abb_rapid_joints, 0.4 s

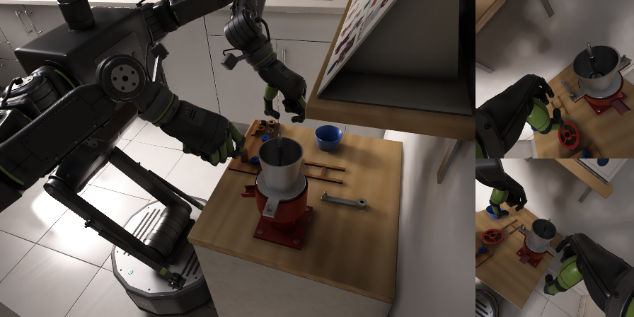R joints 99 64 -75 123 -97 76 -126, 440 -192 277, -3 18 -98, 98 18 0, 37, tips 16 12 115, 15 83 118, 6 44 74, -10 40 66, -22 39 60. L joints 107 24 -98 101 69 -71 79, 520 9 224, 0 -7 -100, -99 11 -1, 15, tips 17 -26 107, 17 -68 108, 6 -43 74, -10 -40 66, -21 -39 60. Torso joints 341. Base. Camera 687 -588 686, -34 66 -68, 92 37 -10
T_ROB_R: MoveAbsJ [98.8,63.7,-75.3,122.6,-97.3,76.1,-125.7], vmax, fine, tool0;
T_ROB_R: g_MoveTo 37.0;
T_ROB_R: Set_thumb [15.6,11.5,114.8];
T_ROB_R: Set_index [15.3,83.3,117.8];
T_ROB_R: Set_middle [6.2,43.8,74.0];
T_ROB_R: Set_ring [-10.1,40.4,66.2];
T_ROB_R: Set_little [-21.7,38.7,59.8];
T_ROB_L: MoveAbsJ [107.2,23.7,-98.4,101.4,69.4,-71.4,78.5], vmax, fine, tool0;
T_ROB_L: g_MoveTo 15.2;
T_ROB_L: Set_thumb [17.0,-25.5,106.6];
T_ROB_L: Set_index [17.1,-68.1,108.0];
T_ROB_L: Set_middle [6.2,-43.4,74.1];
T_ROB_L: Set_ring [-9.8,-40.1,66.3];
T_ROB_L: Set_little [-21.4,-39.4,59.9];
Set_torso [341.4];
Set_base [0.0,0.0,0.0];

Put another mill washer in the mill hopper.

T_ROB_R: MoveAbsJ [92.7,52.3,-78.8,126.6,-106.1,70.5,-119.1], vmax, fine, tool0;
T_ROB_R: g_MoveTo 25.1;
T_ROB_R: Set_thumb [16.7,20.4,106.7];
T_ROB_R: Set_index [16.3,74.1,107.9];
T_ROB_R: Set_middle [6.3,43.8,74.1];
T_ROB_R: Set_ring [-10.2,40.2,65.6];
T_ROB_R: Set_little [-21.1,39.1,58.9];
T_ROB_L: MoveAbsJ [114.5,36.1,-92.4,111.8,78.4,-77.3,80.2], vmax, fine, tool0;
T_ROB_L: g_MoveTo 15.5;
T_ROB_L: Set_thumb [16.7,-25.1,107.4];
T_ROB_L: Set_index [17.0,-67.6,107.9];
T_ROB_L: Set_middle [6.1,-43.4,74.2];
T_ROB_L: Set_ring [-9.8,-40.1,66.4];
T_ROB_L: Set_little [-21.1,-39.3,59.3];
Set_base [-0.1,0.1,0.0];
